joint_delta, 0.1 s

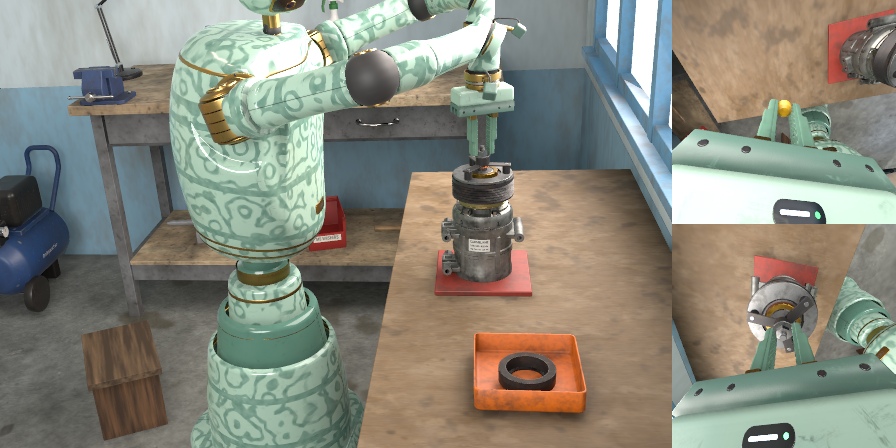R joints 116 21 -97 85 142 -111 -19, 520 -82 277, -1 -1 -100, -88 -48 1, 23. L joints 120 38 -93 98 148 -120 83, 491 173 320, 1 -1 -100, -31 -95 0, 18. Torso joints 293. Base. Camera 680 -1615 797, -27 88 -40, 96 26 -7

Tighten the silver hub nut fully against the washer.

R499500501499500499496508 L499500500500499500500491 B500500500
